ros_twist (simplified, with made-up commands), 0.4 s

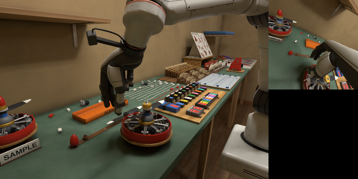R 468 463 128, 1 1 -100, 91 -42 1, 44, tips 21 34 177, 33 99 178, 9 99 178, -14 57 94, -30 55 85. Base. Camera 111 821 334, 59 -76 -29, -79 -62 1

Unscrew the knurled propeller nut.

twist: {linear: {x: -0.139, y: -0.160, z: 0.075}, angular: {x: -0.01, y: 0.00, z: -0.12}}
gripper: {position: 0.044}
thumb: {thumb_x: 0.000, thumb_y: 0.000, thumb_z: 0.000}
index: {index_x: 0.000, index_y: 0.000, index_z: 0.000}
middle: {middle_x: 0.000, middle_y: 0.000, middle_z: 0.000}
ring: {ring_x: 0.000, ring_y: 0.000, ring_z: 0.000}
little: {little_x: 0.000, little_y: 0.000, little_z: 0.000}
cmd_vel: {linear: {x: 0.000, y: 0.000}, angular: {z: 0.000}}
